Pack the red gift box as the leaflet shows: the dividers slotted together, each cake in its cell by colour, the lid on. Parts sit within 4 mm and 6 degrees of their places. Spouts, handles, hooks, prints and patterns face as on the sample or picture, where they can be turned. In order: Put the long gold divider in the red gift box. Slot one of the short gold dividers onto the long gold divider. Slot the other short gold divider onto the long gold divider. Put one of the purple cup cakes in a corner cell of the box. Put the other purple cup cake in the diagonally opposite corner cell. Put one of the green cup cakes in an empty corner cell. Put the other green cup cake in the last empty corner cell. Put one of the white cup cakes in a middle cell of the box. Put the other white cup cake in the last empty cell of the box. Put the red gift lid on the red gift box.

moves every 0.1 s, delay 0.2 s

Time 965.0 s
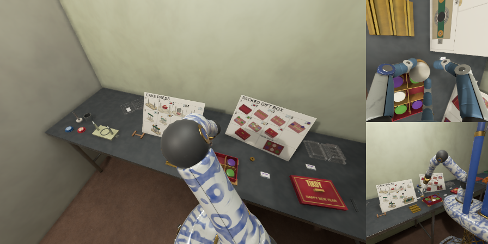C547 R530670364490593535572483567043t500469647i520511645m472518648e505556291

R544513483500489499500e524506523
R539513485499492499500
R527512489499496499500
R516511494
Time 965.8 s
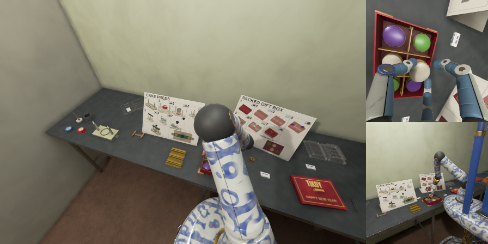C547 R558679353484593532557482580043t500469647i520511645m472518648e521560305

hold
R501505501
R502511502
R502514503
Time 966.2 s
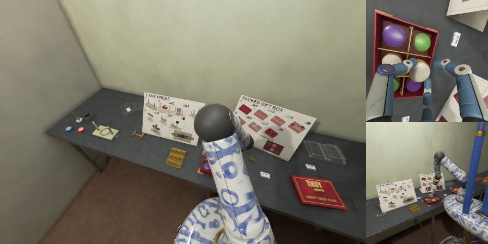C547 R558679353485593532557482580043t500469647i520511645m472518648e521560305

R501514502
R501513500
R500512500
R500510500
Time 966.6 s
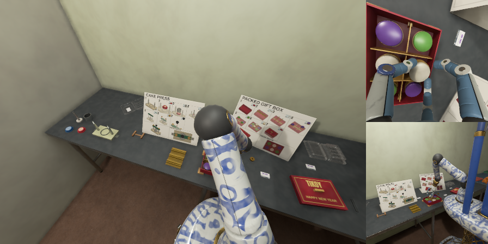C547 R559686354485594532557482580043t500469647i520511645m472518648e522564309

R500507500t500505499m506493498
R500504500t500502500m502497500
R500503499t500499500m499500500
Rt500499500i501501500m499501500
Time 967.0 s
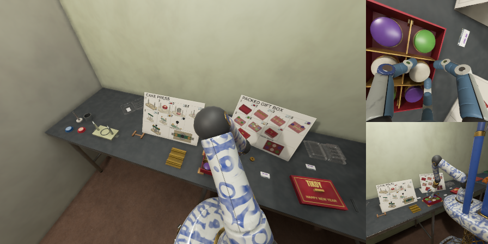C547 R559690354485594532557482580044t500468648i520511645m472519648e522568312

R500501500t500498500i502501500m497501500
Rt500498499i503502500m496501500
R500499500t500496499i506504500m494502500
R500497500t500498499i508504501m494501500
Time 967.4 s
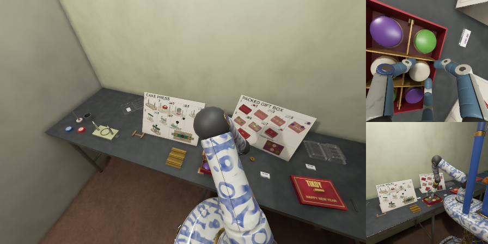C547 R559690354485594532557482580046t500466648i521512645m472520647e522568312

R501495500i507504501m495500499e498499498
R501492500t500501500m499498499
R500490500m502498500
R500487500i501501501m503498500
